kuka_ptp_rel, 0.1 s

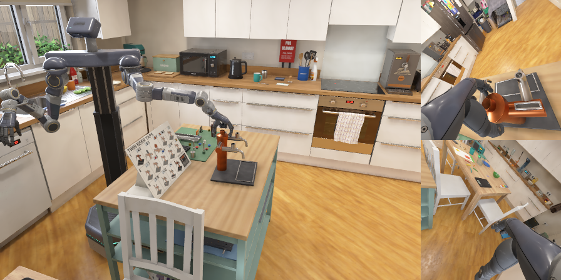R joints 95 24 -43 123 46 -105 -24, 330 -405 255, 0 0 -100, 100 0 0, 96, tips 15 -12 123, 21 106 124, 4 106 125, -13 107 122, -28 104 102. L joints 19 84 95 53 -102 -48 24, 463 687 236, 0 -1 -100, -1 -100 1, 74, tips 15 -3 124, 24 -91 126, 6 -91 126, -10 -40 66, -22 -39 60. Torso joints 688. Base. Camera 1889 331 877, -89 18 -42, 20 98 0

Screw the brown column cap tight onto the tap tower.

R: PTP_REL {A1 0.04, A2 -0.06, A3 -0.01, A4 0.00, A5 -0.03, A6 0.02, A7 -0.06}
L: PTP_REL {A1 1.81, A2 -0.83, A3 -3.27, A4 -5.52, A5 -2.95, A6 -6.03, A7 12.09}
